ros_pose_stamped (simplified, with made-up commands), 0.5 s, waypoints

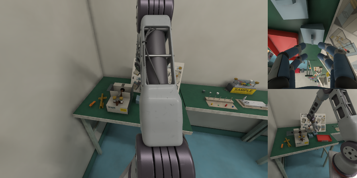R 549 -470 878, -39 -21 -90, 48 -88 0, 33, tips 18 -25 147, 18 24 147, -18 23 146, -18 -22 146. Base. Head -50 37. Camera 270 123 1388, 51 -62 -60, -77 -64 0
pose: {position: {x: 0.5493, y: -0.4702, z: 0.8776}, orientation: {x: 0.944, y: 0.240, z: -0.220, w: 0.054}}
gripper: {position: 0.0325}
thumb: {thumb_x: 0.0180, thumb_y: -0.0250, thumb_z: 0.1466}
index: {index_x: 0.0184, index_y: 0.0236, index_z: 0.1466}
middle: {middle_x: -0.0184, middle_y: 0.0228, middle_z: 0.1465}
ring: {ring_x: -0.0184, ring_y: -0.0225, ring_z: 0.1464}
base: {forward: 0.0000, left: 0.0000, turn_left: 0.000}
head: {pan: -0.881, tilt: 0.642}

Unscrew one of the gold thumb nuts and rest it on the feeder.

pose: {position: {x: 0.5931, y: -0.4015, z: 0.9519}, orientation: {x: 0.971, y: -0.115, z: -0.208, w: -0.024}}
gripper: {position: 0.0408}
thumb: {thumb_x: 0.0180, thumb_y: -0.0280, thumb_z: 0.1469}
index: {index_x: 0.0184, index_y: 0.0275, index_z: 0.1469}
middle: {middle_x: -0.0184, middle_y: 0.0272, middle_z: 0.1466}
ring: {ring_x: -0.0184, ring_y: -0.0281, ring_z: 0.1467}
base: {forward: -0.0001, left: 0.0001, turn_left: 0.000}
